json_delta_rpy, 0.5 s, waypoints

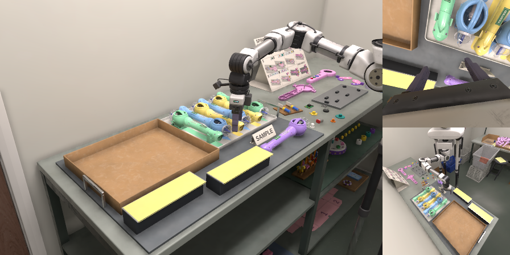R 719 139 117, -1 0 -100, 0 -100 0, 87. Base. Camera 579 1234 663, 25 -85 -46, -96 -28 0

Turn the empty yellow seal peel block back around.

{"arm": {"position": {"x": -34.4, "y": 133.1, "z": 0.7}, "rotation": {"roll": -0.2, "pitch": 0.1, "yaw": 42.4}}}
